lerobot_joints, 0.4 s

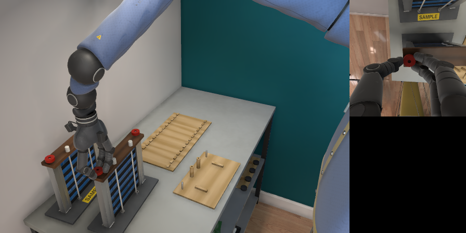R joints 113 0 -130 89 -50 23 -91, 787 111 274, -1 0 -100, 0 -100 0, 20, tips 0 -21 177, 15 24 178, -15 20 178. Torso joints 866. Base. Camera 218 637 907, 41 -75 -52, -88 -47 -2
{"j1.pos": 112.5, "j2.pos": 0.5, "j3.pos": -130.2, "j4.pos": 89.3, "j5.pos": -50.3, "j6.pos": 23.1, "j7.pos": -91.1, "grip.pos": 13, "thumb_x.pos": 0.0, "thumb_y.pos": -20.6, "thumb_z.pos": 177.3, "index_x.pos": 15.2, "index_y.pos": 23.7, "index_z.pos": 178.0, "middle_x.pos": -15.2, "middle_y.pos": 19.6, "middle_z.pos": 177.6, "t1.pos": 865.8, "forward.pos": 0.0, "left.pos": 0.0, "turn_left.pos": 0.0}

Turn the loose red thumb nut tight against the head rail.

{"j1.pos": 107.5, "j2.pos": 4.0, "j3.pos": -122.0, "j4.pos": 87.9, "j5.pos": -59.8, "j6.pos": 18.3, "j7.pos": -46.0, "grip.pos": 3, "thumb_x.pos": 0.0, "thumb_y.pos": -10.6, "thumb_z.pos": 174.1, "index_x.pos": 15.2, "index_y.pos": 17.2, "index_z.pos": 176.2, "middle_x.pos": -15.2, "middle_y.pos": 14.1, "middle_z.pos": 175.8, "t1.pos": 866.0, "forward.pos": 0.0, "left.pos": 0.0, "turn_left.pos": 0.0}
